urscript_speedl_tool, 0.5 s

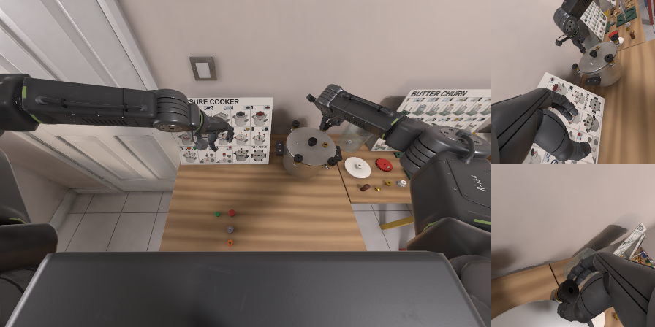R 344 511 506, -1 100 0, 86 0 50, 35, tips 12 16 104, 20 64 105, 5 63 105, -9 36 47, -19 35 43. L -75 405 325, 0 100 0, -71 0 -71, 42, tips 13 -12 104, 20 -67 105, 5 -67 105, -8 -34 55, -18 -33 50. Base. Head 0 58. Camera 678, 0 85 53, 100 0 0

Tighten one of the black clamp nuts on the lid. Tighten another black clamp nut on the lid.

speedl(in_tool([-0.002, 0.000, -0.028, 0.00, 0.00, 0.00]), a=5) # right
rq_move(120) # right
set_thumb([0.002, -0.001, 0.000]) # right
set_index([0.000, 0.000, 0.000]) # right
set_middle([0.000, 0.000, 0.002]) # right
set_ring([0.000, -0.003, 0.011]) # right
set_little([0.000, -0.002, 0.010]) # right
speedl(in_tool([0.000, 0.000, 0.000, 0.00, 0.00, 0.00]), a=5) # left
rq_move(120) # left
set_thumb([0.000, 0.000, 0.000]) # left
set_index([0.000, 0.000, 0.000]) # left
set_middle([0.000, 0.000, 0.000]) # left
set_ring([0.000, 0.000, 0.000]) # left
set_little([0.000, 0.000, 0.000]) # left
set_base([0.000, 0.000, 0.000])
set_head([0.00, 0.00])
